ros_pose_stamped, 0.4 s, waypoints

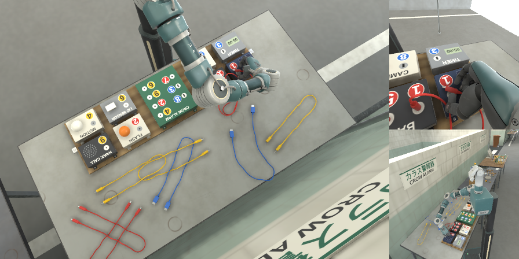R 362 -36 45, -48 -14 -86, -26 96 -1, 12, tips 18 28 107, 18 66 107, 7 44 75, -10 41 66, -21 39 59. Base. Camera 412 -634 1187, -10 22 -97, 91 42 0
pose: {position: {x: 0.3617, y: -0.0357, z: 0.0448}, orientation: {x: 0.127, y: -0.957, z: 0.039, w: 0.257}}
gripper: {position: 0.0115}
thumb: {thumb_x: 0.0176, thumb_y: 0.0284, thumb_z: 0.1065}
index: {index_x: 0.0178, index_y: 0.0661, index_z: 0.1074}
middle: {middle_x: 0.0067, middle_y: 0.0439, middle_z: 0.0746}
ring: {ring_x: -0.0098, ring_y: 0.0405, ring_z: 0.0656}
little: {little_x: -0.0214, little_y: 0.0387, little_z: 0.0593}
base: {forward: 0.0000, left: 0.0000, turn_left: 0.000}

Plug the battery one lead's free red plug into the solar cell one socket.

pose: {position: {x: 0.3618, y: -0.0354, z: 0.0357}, orientation: {x: 0.127, y: -0.957, z: 0.040, w: 0.257}}
gripper: {position: 0.0119}
thumb: {thumb_x: 0.0177, thumb_y: 0.0286, thumb_z: 0.1065}
middle: {middle_x: 0.0067, middle_y: 0.0439, middle_z: 0.0747}
ring: {ring_x: -0.0098, ring_y: 0.0406, ring_z: 0.0658}
little: {little_x: -0.0211, little_y: 0.0386, little_z: 0.0592}
base: {forward: 0.0000, left: -0.0001, turn_left: 0.000}
